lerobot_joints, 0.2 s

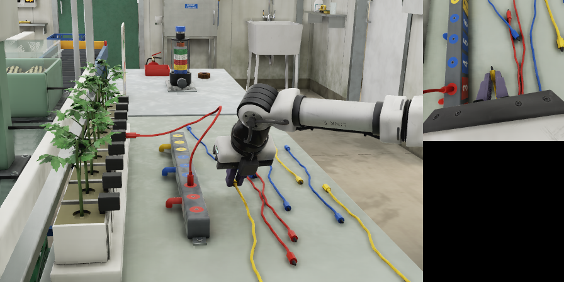R joints -50 82 93 98 70 66 55, 749 -118 43, -6 -57 -82, -99 11 0, 10. Torso joints 672. Base. Camera 1168 811 432, -35 -89 -29, -93 36 2
{"j1.pos": -50.3, "j2.pos": 82.2, "j3.pos": 92.8, "j4.pos": 97.7, "j5.pos": 70.1, "j6.pos": 66.2, "j7.pos": 55.3, "grip.pos": 10, "t1.pos": 672.4, "forward.pos": 0.0, "left.pos": 0.0, "turn_left.pos": 0.0}

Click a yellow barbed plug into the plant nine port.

{"j1.pos": -55.1, "j2.pos": 86.5, "j3.pos": 93.2, "j4.pos": 113.2, "j5.pos": 74.8, "j6.pos": 58.7, "j7.pos": 36.2, "grip.pos": 0, "t1.pos": 672.5, "forward.pos": 0.0, "left.pos": 0.0, "turn_left.pos": 0.0}
